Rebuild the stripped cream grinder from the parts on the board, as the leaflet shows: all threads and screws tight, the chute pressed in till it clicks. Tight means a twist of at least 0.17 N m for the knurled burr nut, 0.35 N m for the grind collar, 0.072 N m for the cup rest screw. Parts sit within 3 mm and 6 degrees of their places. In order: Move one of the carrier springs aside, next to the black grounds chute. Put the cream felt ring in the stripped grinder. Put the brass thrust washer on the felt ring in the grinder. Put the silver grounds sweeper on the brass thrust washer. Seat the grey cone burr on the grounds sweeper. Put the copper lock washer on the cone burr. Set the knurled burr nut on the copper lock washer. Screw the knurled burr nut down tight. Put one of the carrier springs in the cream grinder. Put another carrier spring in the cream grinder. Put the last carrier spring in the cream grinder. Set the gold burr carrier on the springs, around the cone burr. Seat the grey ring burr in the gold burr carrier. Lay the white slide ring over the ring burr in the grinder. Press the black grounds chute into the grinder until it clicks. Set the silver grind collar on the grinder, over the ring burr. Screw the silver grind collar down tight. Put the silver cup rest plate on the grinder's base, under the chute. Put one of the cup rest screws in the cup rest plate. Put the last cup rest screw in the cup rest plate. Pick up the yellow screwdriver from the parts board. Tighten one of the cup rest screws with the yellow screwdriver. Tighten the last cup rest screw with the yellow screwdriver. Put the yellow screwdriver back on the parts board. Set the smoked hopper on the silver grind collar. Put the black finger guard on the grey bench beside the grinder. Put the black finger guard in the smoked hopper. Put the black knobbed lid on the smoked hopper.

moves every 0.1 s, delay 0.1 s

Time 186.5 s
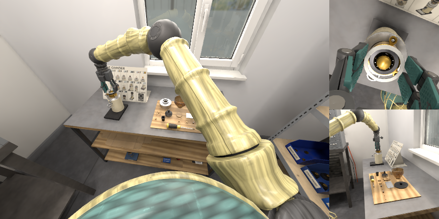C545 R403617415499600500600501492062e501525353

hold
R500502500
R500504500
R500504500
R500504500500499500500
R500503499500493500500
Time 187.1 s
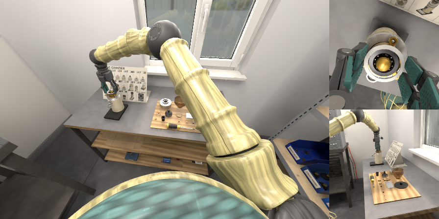C545 R403619416499600500600501492062e500526353

R500502499500486500500
R500502500500482500500e506506505
R500502501500481500500
R500502501500482500500
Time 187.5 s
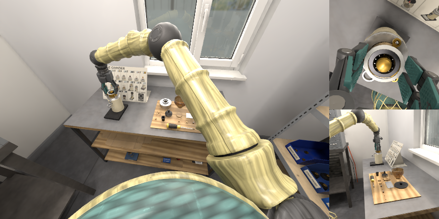C545 R403620415499600500599501510062e501528355

R500502500500483500500
R500501499500489500500
R500501500
R500500500
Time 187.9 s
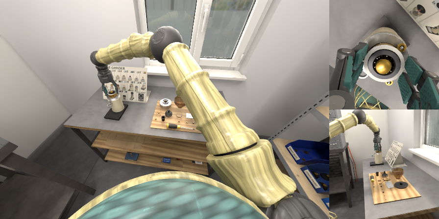C545 R403621415500600499594501533062e502530356

hold
hold
hold
R500500500500500500510
R500500500500500500508
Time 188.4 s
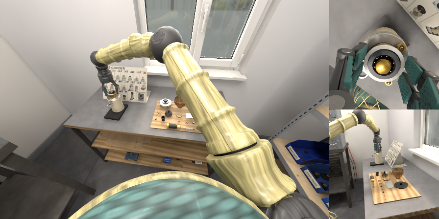C545 R403621416500600499594501533062e502530356

hold
hold
R500499499
R500494499
R501486499
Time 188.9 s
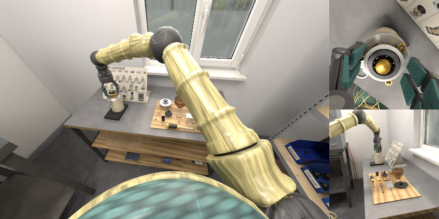C545 R403621415500600499594501533070e502530356

R507476497500501500500e512486498
R516472494500502500497
R531485490500505500500
R543503487500507500495
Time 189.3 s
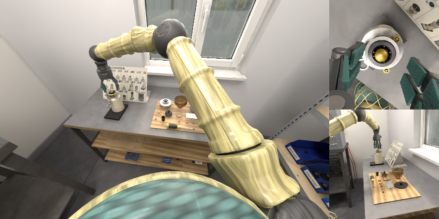C545 R406612414499600499595501532069e507524355

R548514485500507500500e544478503
R548517484499507500500e543482502
R548518484499507500500e539484500
R547518484499508500496e537484498
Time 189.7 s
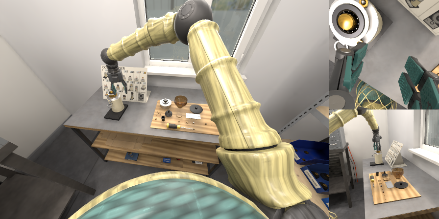C545 R428617407499600500598501520064e529511355

R547517484500508499500e535485497
R548517485500507499500
R548518484499507499500
R548518484499507499495
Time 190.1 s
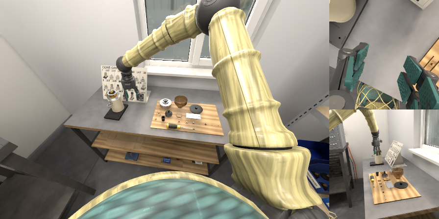C545 R446624401499600501599501511060e540506354

R547517485500507500500e531491495
R547518485500507500500e532493495
R547518484499507499500e528492494
R546518484499507499495e525492494
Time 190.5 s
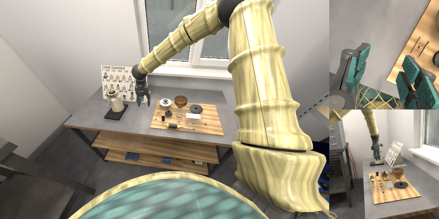C545 R467632394499600501600501500055e554501351

R546518485500508499500e524493493
R545520485500508499500
R540521486499505499500
R533520489499502500500
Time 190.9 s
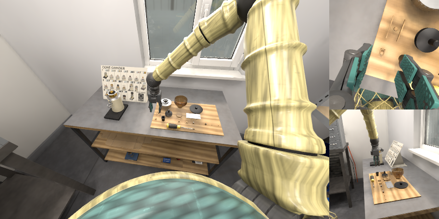C545 R487640387500600501599501488050e564498348

R522516493500501500500
R513511496e504502501
R506505498500500499500e502502502
Re501501501
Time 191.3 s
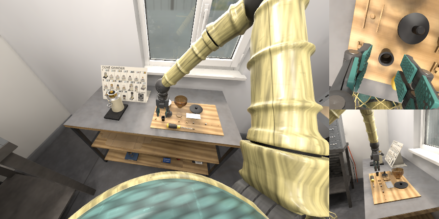C545 R498648384499600500599501486050e569499348

hold
R499500499
hold
hold
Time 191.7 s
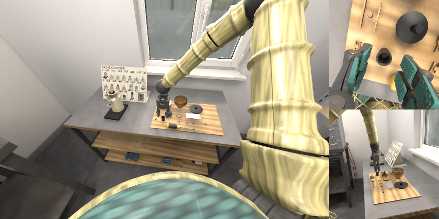C545 R498648383500600500599500486050e569499348

hold
hold
R499500499
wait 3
R500505500500500500493
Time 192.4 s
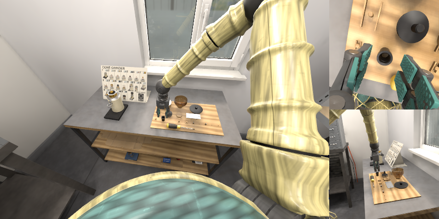C545 R498648383500600500599500486050e569499348

R500510500
R500514500
R500513500
R500509500
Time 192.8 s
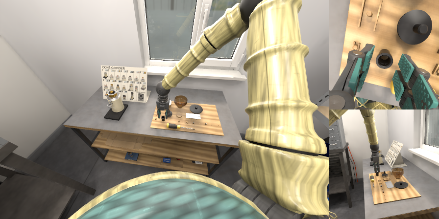C545 R498653383500600500599500486043e566501350

R500505500
hold
hold
R500500500500500500476
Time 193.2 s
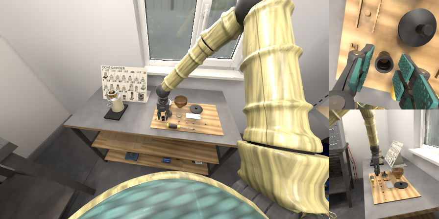C545 R498655383500600500599500486043e565502350

hold
hold
hold
hold
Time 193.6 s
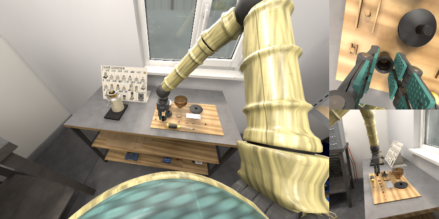C545 R498655383500600500599500486026e565502351

R500496499e504500499
R500492500e506498498
R500487500e507495495
R499484499e507493494
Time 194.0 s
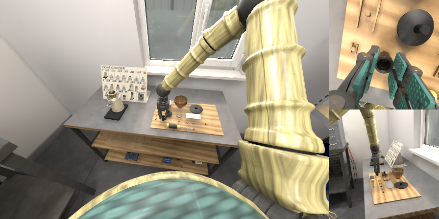C545 R499653383500600500599500486026e567501350

R499486499e506494494
R500490500e504496496
R500496500e503499498
Re501500500
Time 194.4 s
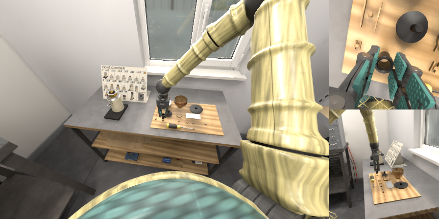C545 R498647383500600500599500486026e569499348

hold
hold
R497494500
R494486500
R486475501
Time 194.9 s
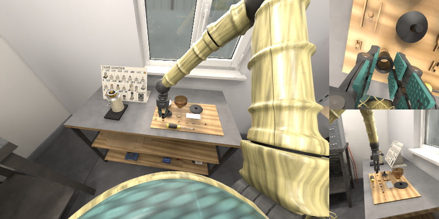C545 R498646383500600500599500486026e569498347

R476469501e495490493
R463470500e485492496
R454476500500501500500e474495499
R449482500e466498501
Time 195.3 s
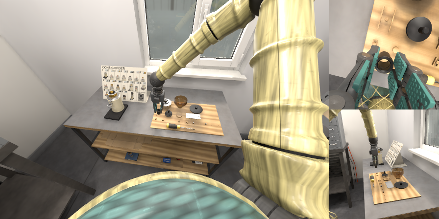C545 R488635384500600500599500486026e566494345

R447486499500501500500e463500502
R447488499e461502502
R447489499500501500500e462503502
R447489499e463504501
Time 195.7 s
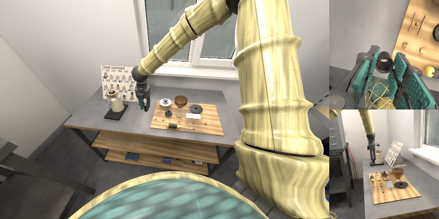C545 R465628384501600500599499484026e550494345

R446489499500501501500e462505500
R447489500501502501500e463507499
R447490501e462509499
R447493501e461512500
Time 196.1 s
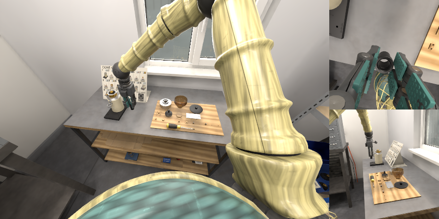C545 R439622384501600500598499482026e529497345

R447495503e460514500
R446497506e459518501
R447500508500501500500e459522501
R450503510e460525501
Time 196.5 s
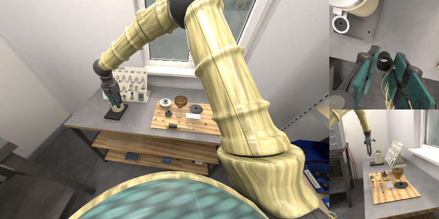C545 R419621385501600500598499482026e515503346

R456505512
R470506517
R484508520
R495507519
